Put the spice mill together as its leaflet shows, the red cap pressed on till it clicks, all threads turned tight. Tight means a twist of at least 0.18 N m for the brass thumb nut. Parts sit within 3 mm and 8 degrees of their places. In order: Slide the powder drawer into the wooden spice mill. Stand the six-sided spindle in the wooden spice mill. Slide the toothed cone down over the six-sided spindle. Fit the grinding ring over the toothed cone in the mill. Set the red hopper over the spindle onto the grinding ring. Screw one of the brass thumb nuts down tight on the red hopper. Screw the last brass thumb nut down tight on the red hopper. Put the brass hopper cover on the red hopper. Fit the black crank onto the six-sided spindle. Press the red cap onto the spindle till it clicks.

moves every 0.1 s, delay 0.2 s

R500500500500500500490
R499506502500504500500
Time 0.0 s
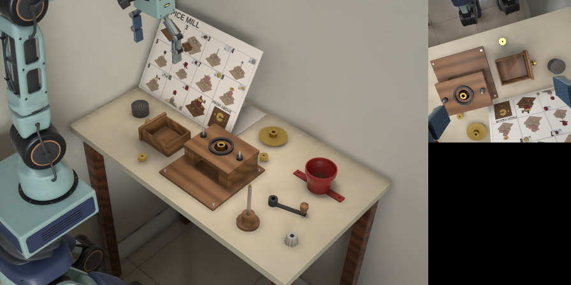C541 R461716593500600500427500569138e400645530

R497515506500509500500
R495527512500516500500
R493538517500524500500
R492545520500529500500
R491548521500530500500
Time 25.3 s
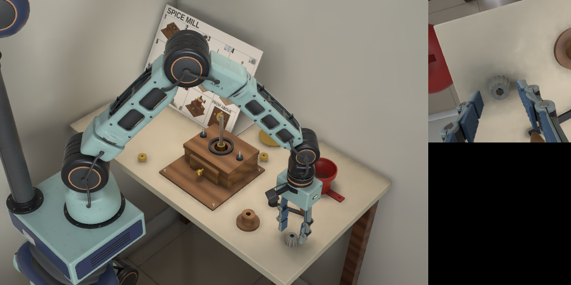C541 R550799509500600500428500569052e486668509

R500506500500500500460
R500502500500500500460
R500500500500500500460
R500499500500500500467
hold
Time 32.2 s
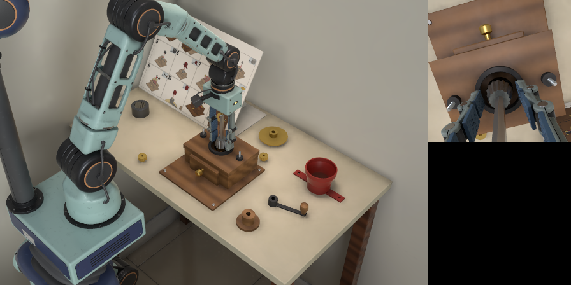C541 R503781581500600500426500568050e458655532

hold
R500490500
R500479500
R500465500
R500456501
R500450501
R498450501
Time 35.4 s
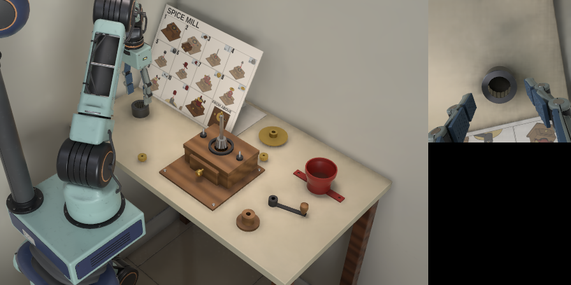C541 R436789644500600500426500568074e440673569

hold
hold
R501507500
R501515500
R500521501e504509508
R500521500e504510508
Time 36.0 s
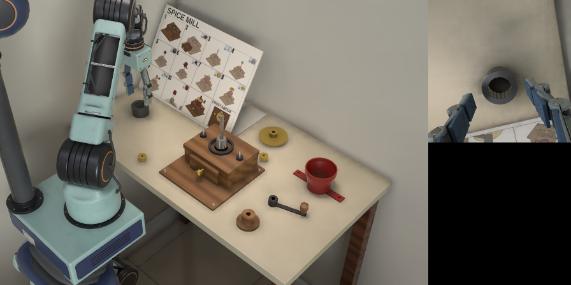C541 R437791644500600500426500568074e440674570

R500517500e502508506
R500512500e500505504
Re500502502
R500502500
hold
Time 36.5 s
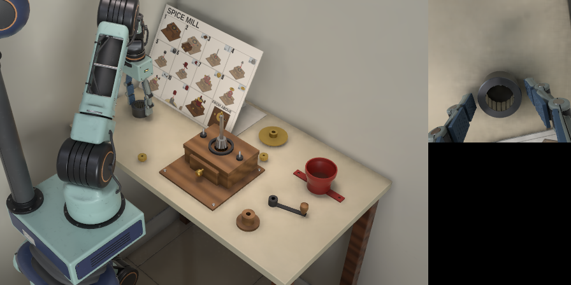C541 R437800644500600500427500568074e441678573

R500500500500500500460
R500499500500500500460
R500499500500500500460
R500500500500500500460
R500500500500500500490
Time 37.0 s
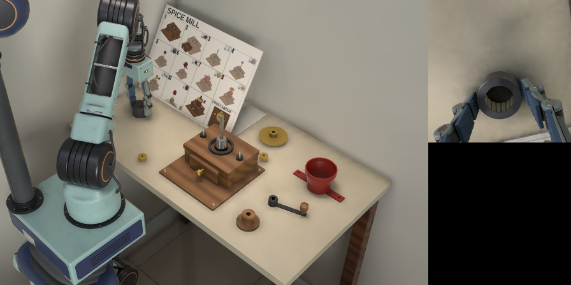C541 R437800644500600500426500568057e441678573

R500500500500500500490
R500500500500500500490
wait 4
R500491500
R501480499
R505465495
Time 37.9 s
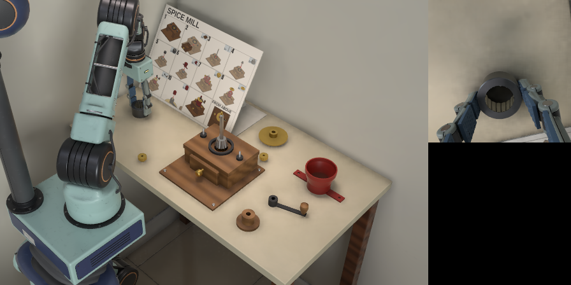C541 R437800644500600500426500568057e441677573

R511457489
R520458480
R528466473
R533472469
R534474468
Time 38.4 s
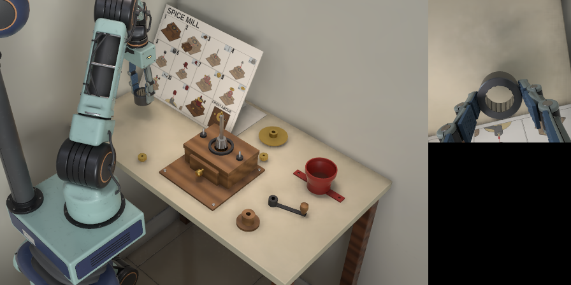C541 R443781638500600500426500568057e443665559

R534475467
R534476467
R534476467
R535475467
R535475467
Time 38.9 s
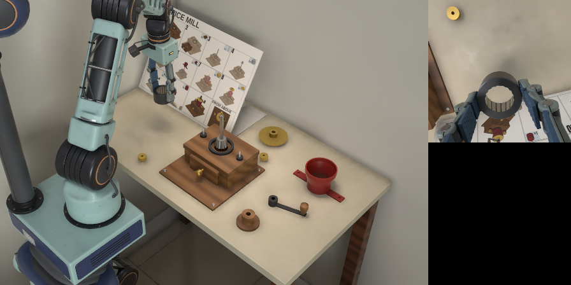C541 R462768620500600500426500568057e446655542

R534476467
R534476467
R534476467
R535475467
R534475468
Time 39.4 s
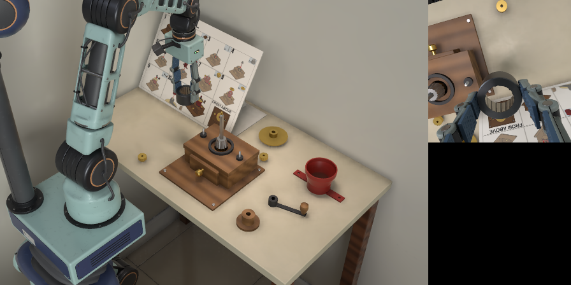C541 R481754602500600500426500568057e445650528

R534475467
R533480468
R527497474
R520517482
R511534490
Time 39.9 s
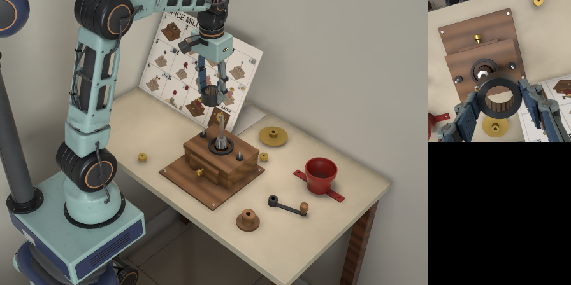C541 R500743585500600500426500568057e444648521

R503541497
R500543500
R500540500
R500532500
R499520500
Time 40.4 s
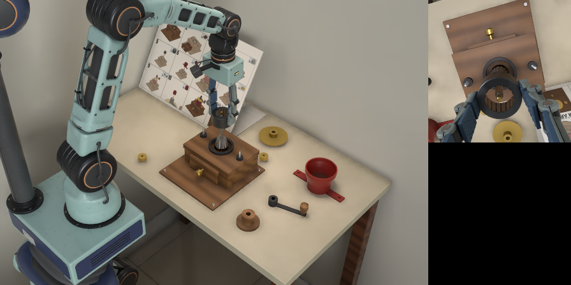C541 R504763582500600500426500568057e451651526

R499509500
hold
hold
hold
hold
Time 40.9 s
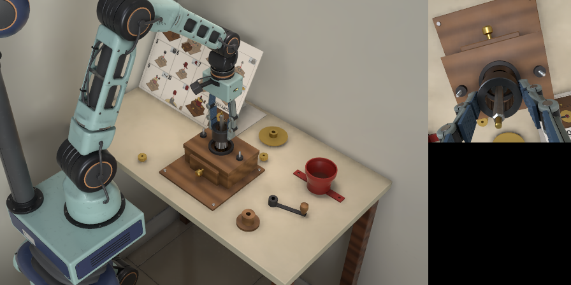C541 R504771582500600500426500568057e453652528

R500505499
R499511499
R499515500
R499515500
R500512500
R500509500
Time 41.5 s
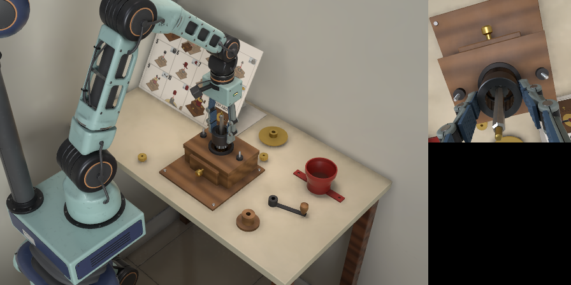C541 R503776582500600500426500568057e456654530

R500507500
R500507500
hold
hold
R500500500
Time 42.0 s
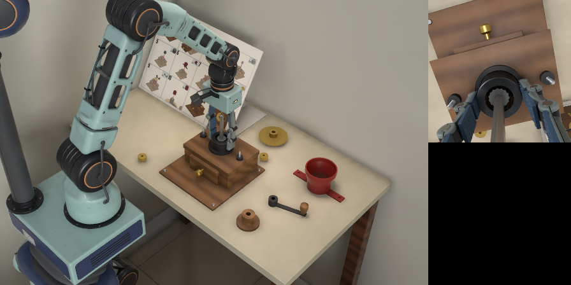C541 R503781582500600500426500568057e458655532

hold
R500501500500500500515
hold
hold
hold
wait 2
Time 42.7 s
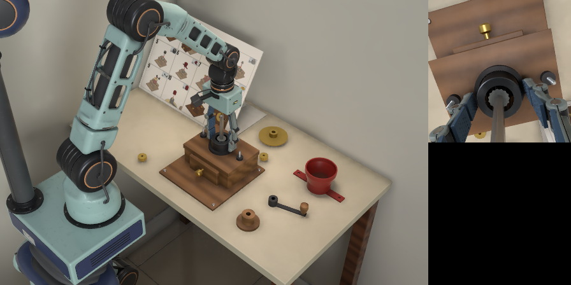C541 R504781582500600500426500568072e458655532

R500489500
R502479500
R511471501
R523472502500500501534
R538484502e519508501
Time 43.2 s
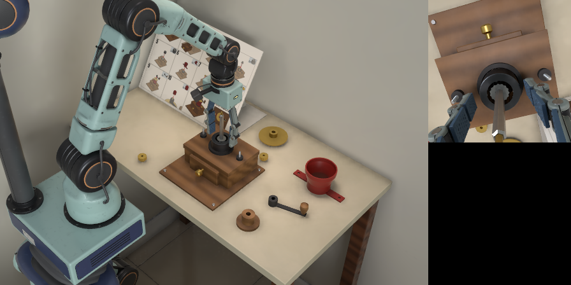C541 R505774582500600500426500568072e455653529

R550498501e531515507
R555505498e534519509
R554505495e532520507
R553505491e531520504
R553505487
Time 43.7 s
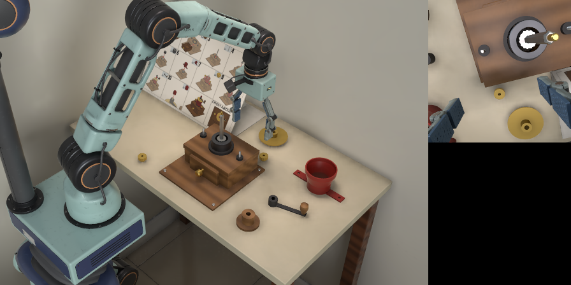C541 R531771582499600500426499568106e470661532

R551505483
R550505479
R548505476
R546505473
R542508472
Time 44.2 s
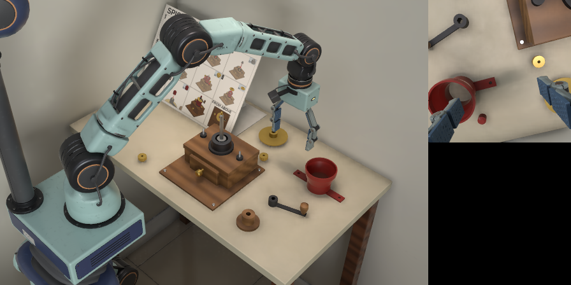C541 R558773572499600500426499568106e487674532

R534512475
R521516483
R509517493
R502511499499500498500
hold
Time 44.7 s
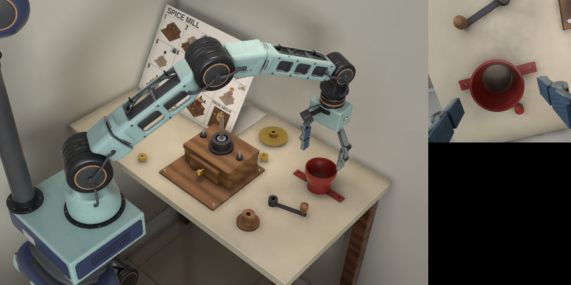C541 R574780561499600501427499568106e497684529

hold
hold
R500507500
R500513499
R500518499
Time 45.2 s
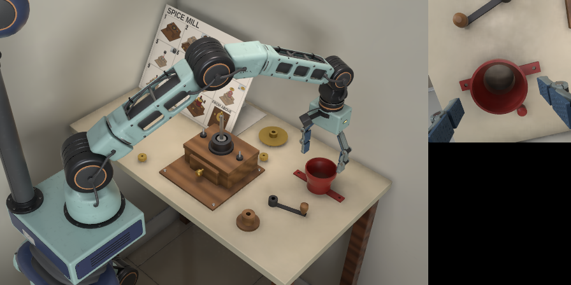C541 R574782561500600500427501568106e496684529

R501518499
R500515499
R500510500
R500505500
hold
